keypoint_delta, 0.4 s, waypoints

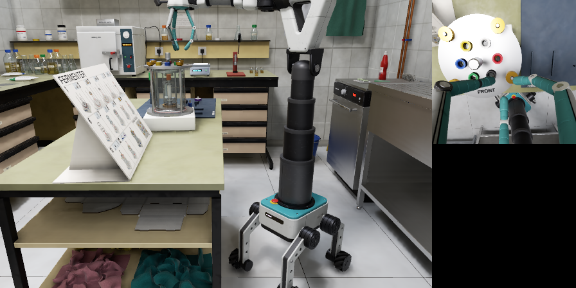R -147 24 1363, 0 100 -1, 55 1 84, 36, tips 0 -24 200, 21 12 199, -21 12 200. Base. Camera 1157, 0 30 95, 100 0 0

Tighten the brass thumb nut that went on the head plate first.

R498524517508501496495500504i500500500m500500500 B500500500
